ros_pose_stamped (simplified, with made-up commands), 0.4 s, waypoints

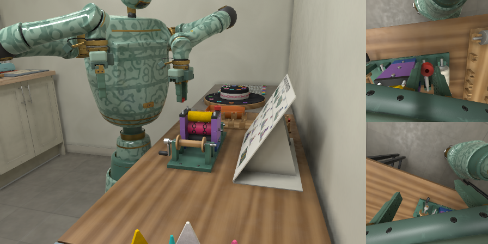R 362 -330 261, 0 0 -100, -90 43 0, 110. L 360 15 175, 0 0 -100, -18 98 0, 24. Base. Camera 1169 -743 424, -69 65 -30, 69 72 -3
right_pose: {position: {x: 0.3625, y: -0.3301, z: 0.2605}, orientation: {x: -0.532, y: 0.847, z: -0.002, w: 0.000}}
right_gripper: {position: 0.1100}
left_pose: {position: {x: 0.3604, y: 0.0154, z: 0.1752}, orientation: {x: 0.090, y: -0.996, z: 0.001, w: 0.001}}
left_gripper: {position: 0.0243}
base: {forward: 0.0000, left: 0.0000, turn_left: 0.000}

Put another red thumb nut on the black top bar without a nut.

right_pose: {position: {x: 0.3627, y: -0.3301, z: 0.2600}, orientation: {x: -0.532, y: 0.847, z: -0.001, w: 0.000}}
left_pose: {position: {x: 0.4120, y: -0.0100, z: 0.2004}, orientation: {x: 0.439, y: -0.898, z: -0.001, w: 0.001}}
left_gripper: {position: 0.0194}
